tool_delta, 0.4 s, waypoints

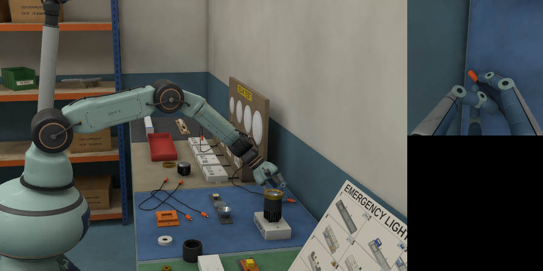R 299 655 1492, 65 70 -29, -64 71 29, 23, tips 0 28 103, 13 6 147, -14 7 147. Base. Camera 673, 0 27 96, 100 0 0

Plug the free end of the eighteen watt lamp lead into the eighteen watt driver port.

R500503504500500500477t500500499i486501495m514499495 B500500500
